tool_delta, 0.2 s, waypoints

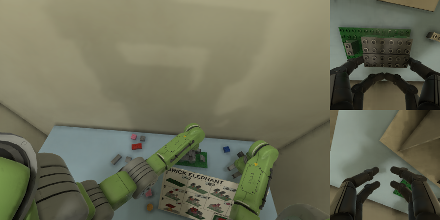R 364 800 194, 0 100 0, -91 0 -41, 24, tips 18 -20 146, 18 20 146, -18 20 146, -18 -19 146. L 136 860 330, 2 99 10, -99 1 11, 88, tips 18 54 146, 18 -50 146, -18 -7 139, -18 6 139. Base. Camera 930, 0 81 58, 100 0 0

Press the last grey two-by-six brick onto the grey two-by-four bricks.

R500500500500500500501t500500500i500500500m500500500r500501500 L506503516500500500485t500461494i500554485m500505498r500495498 B500500500
